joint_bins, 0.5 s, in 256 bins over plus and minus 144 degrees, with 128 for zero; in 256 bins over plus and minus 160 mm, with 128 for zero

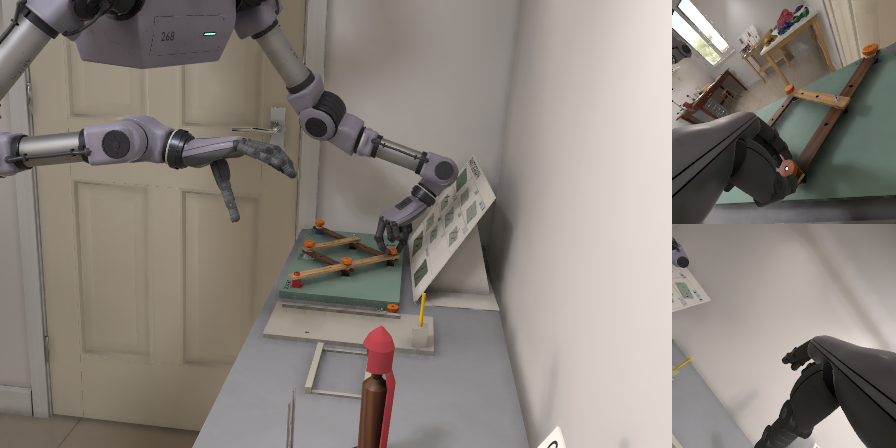R joints -35 30 140 -161 20 168, 351 -149 346, 70 8 -71, 60 48 64, 96, tips 15 -12 123, 26 105 124, 5 106 125, -16 106 122, -40 102 103. L joints 18 28 53 45 -108 -152, 331 473 63, 0 -1 -100, 71 70 -1, 18, tips 15 -31 124, 22 -64 125, 5 -63 124, -12 -43 56, -28 -40 51. Torso joints 579. Base. Camera 1007 -1144 690, -44 84 -31, 88 48 6

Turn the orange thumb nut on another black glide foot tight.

128 128 128 128 128 127 255 128 128 128 128 128 128 128 128 128 128 128 128 128 128 128 125 130 131 135 131 138 53 128 140 131 129 120 131 128 122 130 128 128 128 128 128 128 128 128 128 128
